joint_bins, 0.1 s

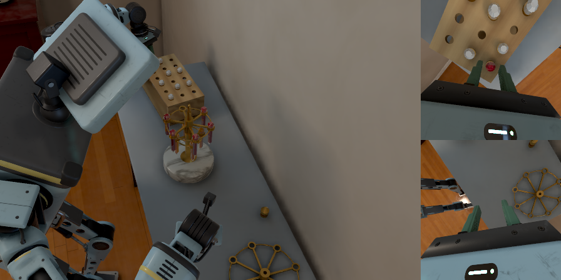R joints 109 52 -74 111 102 -79 -31, 478 -169 220, 1 43 -90, 100 -3 -1, 46. L joints -39 58 74 92 91 -90 -68, 226 688 127, 20 -16 -97, -64 -77 0, 36. Torso joints 403. Base. Camera 481 -730 1220, 1 67 -74, 100 3 5

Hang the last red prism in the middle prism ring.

128 128 128 128 128 128 128 108 128 128 127 128 128 128 128 84 128 128 128 128
